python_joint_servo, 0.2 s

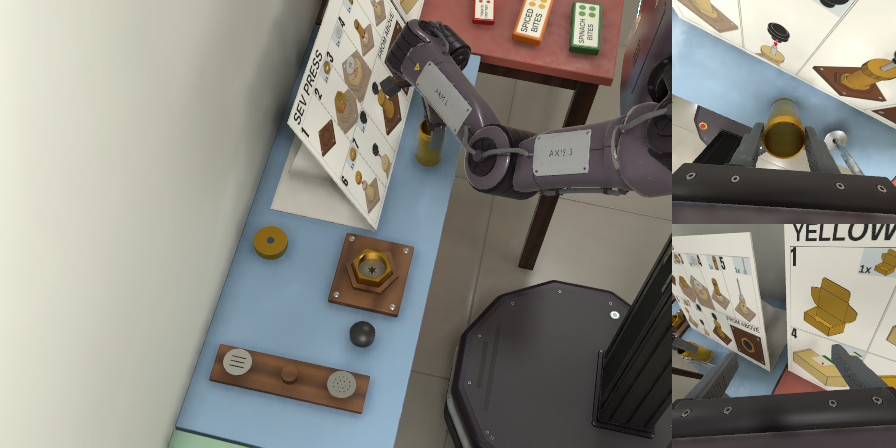R joints -12 84 -23 79 -20 39 -113, 463 -483 207, 54 54 -65, 52 -82 -25, 110. L joints 41 -12 -67 50 -72 -55 -28, 391 -133 83, 0 -1 -100, 35 -94 1, 47. Torso joints 915. Camera 329 955 1500, 11 -52 -85, -97 -22 1
right.servo_j([-0.203, 1.464, -0.408, 1.381, -0.353, 0.677, -1.980])
right.gripper.move(0.110)
left.servo_j([0.715, -0.209, -1.175, 0.870, -1.249, -0.957, -0.494])
left.gripper.move(0.047)
torso.move(0.915)

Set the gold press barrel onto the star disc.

right.servo_j([-0.208, 1.466, -0.406, 1.383, -0.348, 0.678, -1.977])
left.servo_j([0.716, -0.194, -1.109, 0.940, -1.375, -1.006, -0.360])
left.gripper.move(0.041)
